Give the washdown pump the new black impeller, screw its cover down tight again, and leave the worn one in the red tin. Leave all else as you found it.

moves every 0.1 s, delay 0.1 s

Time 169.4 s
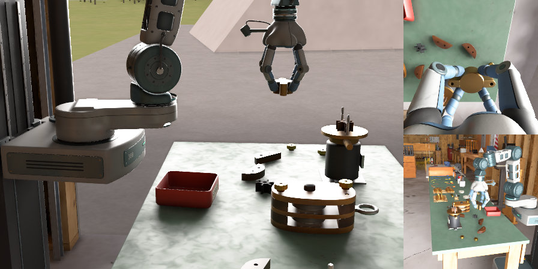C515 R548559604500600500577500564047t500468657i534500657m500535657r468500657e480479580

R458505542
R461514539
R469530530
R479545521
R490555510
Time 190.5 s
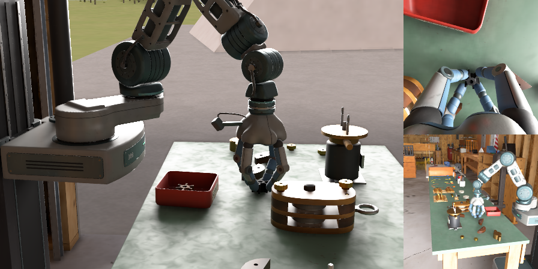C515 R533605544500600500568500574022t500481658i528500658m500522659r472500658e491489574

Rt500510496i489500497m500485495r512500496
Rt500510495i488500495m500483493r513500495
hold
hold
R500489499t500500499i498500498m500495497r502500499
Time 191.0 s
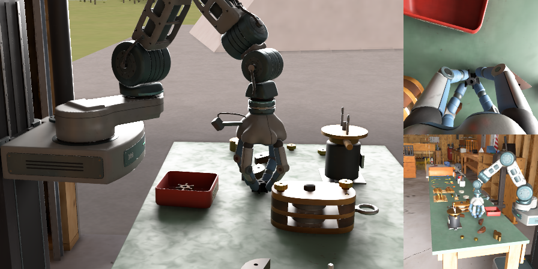C515 R533605544500600500568500574019t500482658i527500658m500521659r472500658e491489574

R500475500i497500498m500493496r503500499
R500460500t500501499i495500497m500491495r505500498
R501449500t500504498i493500497m500489494r507500497
R504443501500498501500t500506497i491500496m500488493r509500495
R509443504500497501500t500508497i489500496m500486493r510500495
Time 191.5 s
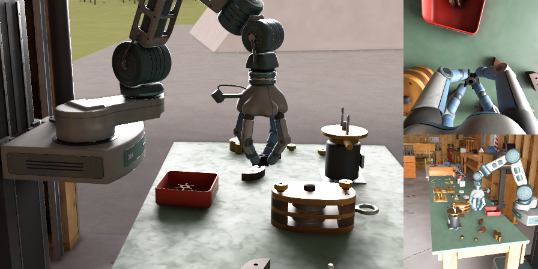C515 R534583544501600500567500574020t500480658i528500657m500520658r472500658e482483581

R519447509500497501500
R530453513501497500500
R541465518501497500500e518507500
R549477521500497501500t500502500i497500501m500497501r503500501
R553489524500497500500t500503499i495500500m500496500r505500501
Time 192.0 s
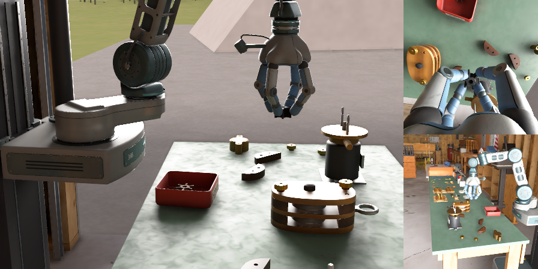C515 R550561551500600499563501578020t500481658i528500658m500520658r472500657e487484583

R556496524501496500500t500504499i493500500m500493500r507500501
R556500524501497500500t500506498i491500498m500490497r509500499
R554501524500497499500t500507497i489500496m500488495r511500496
R546502521500497499500t500508496i488500494m500487493r511500494
R535503516
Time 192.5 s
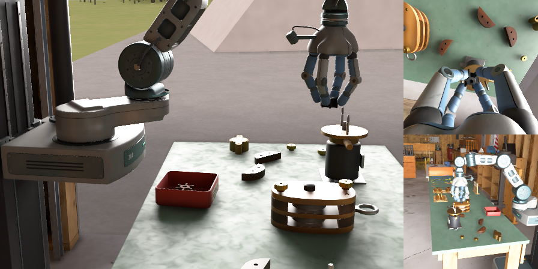C515 R578560563499600500558501581020t500481658i528500659m500520660r472500659e508494580

R523506509
R513508505500499499500t500501499i497500498m500497497r503500498
R505506502t500502499i496500498m500496496r504500497
Ri494500497m500495496r506500496
Rt500505498i492500497m500492495r508500496
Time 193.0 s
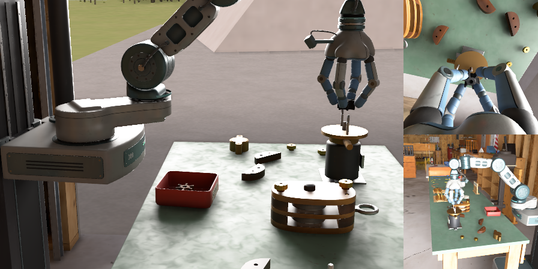C515 R585563566500600500557501582021t500481658i529500658m500520658r471500657e514498580

Rt500506498i490500496m500489495r510500496
Rt500507497i488500496m500487495r512500496
hold
hold
hold
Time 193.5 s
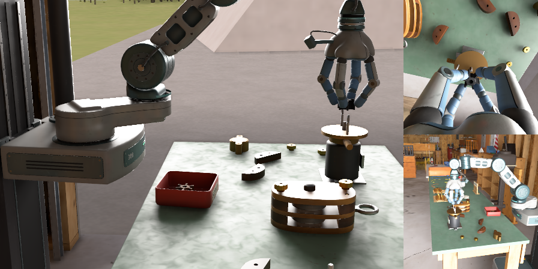C515 R585562566500600500557500582019t500481658i528500658m500520658r472500657e514498580

hold
R500507500
R500514500500501500500
R499516500
R499513500
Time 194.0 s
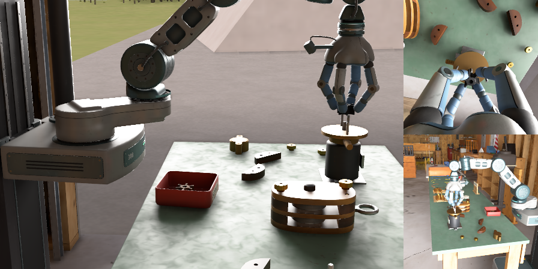C515 R585567566500600500558500581019t500481658i528500658m500520658r472500657e514498580

R499510500
R500507500
R500506500
R500506500
R500506500
